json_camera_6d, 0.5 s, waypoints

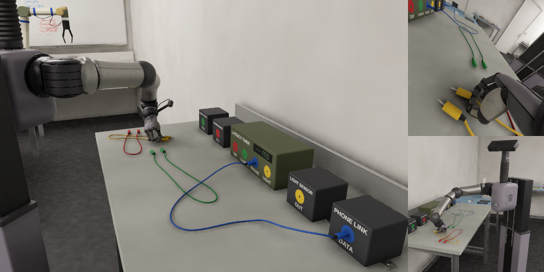R -180 25 1343, 35 90 25, -20 33 -92, 0, tips 14 30 90, 17 43 91, 6 36 60, -8 34 53. Base. Camera 1292, -1 -94 -33
{"arm": {"position": [-0.180, 0.025, 1.343], "rotation": [0.914, -0.274, -0.301, -0.204, 0.331, -0.921], "gripper": 0.000, "thumb": [0.014, 0.030, 0.090], "index": [0.017, 0.043, 0.091], "middle": [0.006, 0.036, 0.060], "ring": [-0.008, 0.034, 0.053]}, "base": [0.000, 0.000, 0.000]}

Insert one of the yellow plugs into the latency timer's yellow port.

{"arm": {"position": [-0.181, -0.033, 1.323], "rotation": [0.914, -0.274, -0.301, -0.204, 0.331, -0.921], "gripper": 0.000, "thumb": [0.015, 0.041, 0.085], "index": [0.018, 0.033, 0.085], "middle": [0.006, 0.036, 0.056], "ring": [-0.008, 0.034, 0.050]}, "base": [0.000, 0.000, 0.000]}
